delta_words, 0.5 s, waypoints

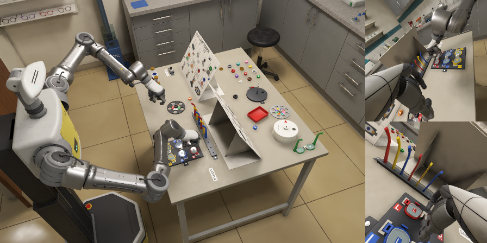R -31 1269 967, 0 100 0, 95 0 30, 13, tips 16 30 122, 18 72 123, 7 47 78, -11 44 69. L -221 1146 1190, 0 100 -1, -90 0 44, 15, tips 16 -29 122, 18 -72 123, 7 -47 80, -11 -44 71. Base. Camera 1298, -5 74 67, 100 7 0

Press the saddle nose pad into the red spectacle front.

R left 10 down 13 near 6 tipaway 0 open 1t500500500i500500499m500500502r500500502 L right 0 tipaway 0 open 1t500500500i500501500m500500500r500500500 B500500500
